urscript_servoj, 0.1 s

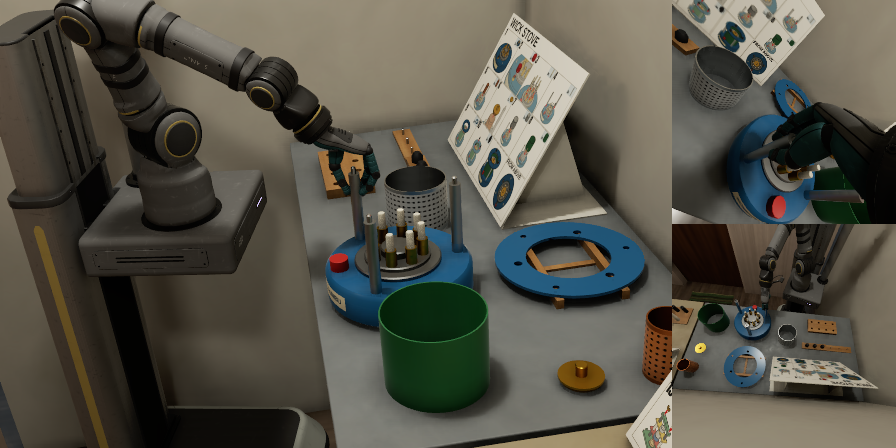R joints -50 -25 -73 126 -6 29 -31, 410 -136 152, 0 0 -100, 99 12 0, 10, tips 12 27 104, 20 49 105, 5 51 105. Torso joints 487. Base. Camera 605 -1354 734, -17 87 -46, 99 13 -10
servoj([-0.8657, -0.4281, -1.2776, 2.2053, -0.0993, 0.5124, -0.5472])
rq_move(223)
set_thumb([0.012, 0.027, 0.104])
set_index([0.020, 0.049, 0.105])
set_middle([0.005, 0.051, 0.105])
set_torso([0.487])
set_base([0.000, 0.000, 0.0000])

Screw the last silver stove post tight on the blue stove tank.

servoj([-0.3652, -0.2431, -0.7267, 2.2890, -0.3323, 0.4096, 0.2164])
rq_move(255)
set_thumb([0.014, 0.047, 0.097])
set_index([0.018, 0.039, 0.101])
set_middle([0.004, 0.042, 0.101])
set_base([0.000, 0.000, -0.0001])
